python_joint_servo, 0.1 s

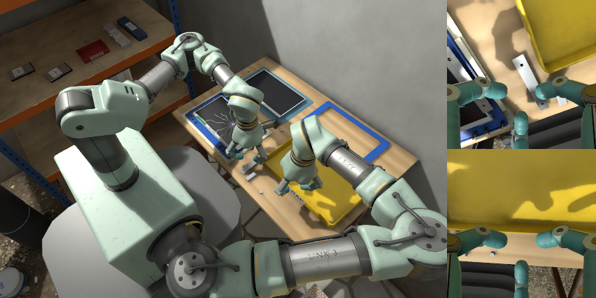R joints 103 38 -100 126 -111 96 -5, 391 -134 877, -1 6 -100, -47 -88 -5, 39, tips 0 -27 132, 24 14 133, -23 14 133. L joints 88 23 -87 122 -125 108 -18, 375 35 847, -1 -6 -100, 13 -99 6, 38, tips 0 27 133, 24 -14 133, -23 -14 133. Torso joints 257. Base. Camera 32 -373 1644, 30 49 -82, 79 -61 -8
right.servo_j([1.798, 0.664, -1.740, 2.192, -1.940, 1.668, -0.082])
right.gripper.move(0.039)
right.move_thumb(0.000, -0.027, 0.132)
right.move_index(0.024, 0.014, 0.133)
right.move_middle(-0.023, 0.014, 0.133)
left.servo_j([1.539, 0.400, -1.524, 2.136, -2.186, 1.881, -0.311])
left.gripper.move(0.038)
left.move_thumb(0.000, 0.027, 0.133)
left.move_index(0.024, -0.014, 0.133)
left.move_middle(-0.023, -0.014, 0.133)
torso.move(0.257)
base.move(0.000, 0.000, 0.000)

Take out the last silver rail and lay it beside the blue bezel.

right.servo_j([1.773, 0.461, -1.722, 2.088, -1.939, 1.650, -0.113])
right.gripper.move(0.038)
right.move_index(0.024, 0.013, 0.133)
left.servo_j([1.519, 0.614, -1.445, 2.168, -2.144, 1.899, -0.186])
left.gripper.move(0.039)
left.move_thumb(0.000, 0.028, 0.133)
